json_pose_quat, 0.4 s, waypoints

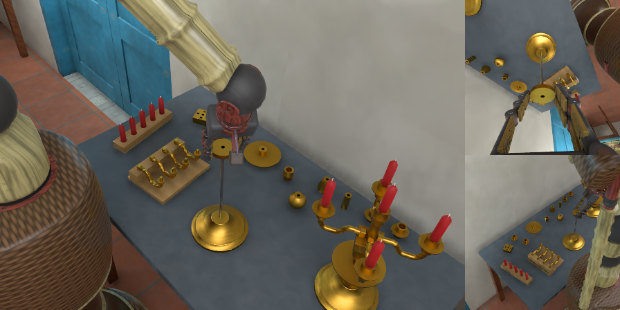R 429 -209 1049, 23 40 -89, -87 50 0, 55. Base. Camera -22 -741 1700, 48 53 -70, 77 -64 4
{"arm": {"position": [0.429, -0.209, 1.049], "rotation": [0.206, -0.486, 0.841, 0.121], "gripper": 0.055}, "base": [0.000, 0.000, 0.000]}

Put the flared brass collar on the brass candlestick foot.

{"arm": {"position": [0.429, -0.209, 0.890], "gripper": 0.045}}
